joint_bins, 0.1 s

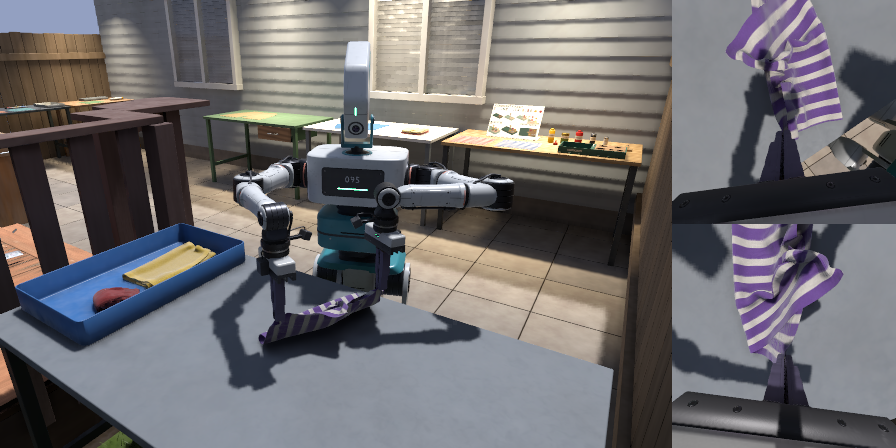R joints 96 8 -91 47 -87 92 -93, 614 -94 120, 4 0 -100, 75 66 3, 2. L joints 100 40 -92 114 -83 89 26, 409 135 121, 3 -2 -100, -75 -66 -1, 2. Torso joints 305. Base. Camera 1513 261 739, -91 -21 -37, -22 97 -1

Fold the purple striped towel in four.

134 134 132 140 128 125 134 0 139 135 131 132 131 129 125 0 130 128 128 128
